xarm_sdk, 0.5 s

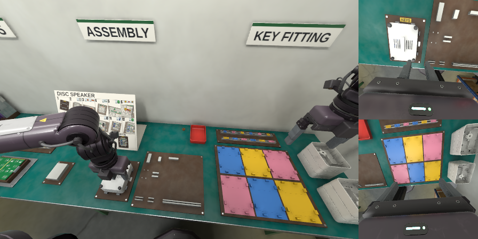R 412 -356 306, 0 0 -100, 0 -100 0, 110. L 317 258 123, 0 0 -100, 2 -100 0, 35. Base. Camera 134 10 641, 70 8 -71, 11 -99 0
right.set_servo_cartesian([412.0, -355.6, 305.7, 180.0, 0.1, 0.0])
right.set_gripper_position(850)
left.set_servo_cartesian([317.1, 257.6, 123.0, 179.9, -0.1, 1.0])
left.set_gripper_position(274)
base.move(0.0, 0.0, 0.0)

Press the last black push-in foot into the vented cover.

right.set_servo_cartesian([413.3, -357.2, 304.7, 180.0, 0.2, 0.0])
left.set_servo_cartesian([371.1, 207.1, 164.1, 180.1, 0.1, 1.0])
left.set_gripper_position(313)
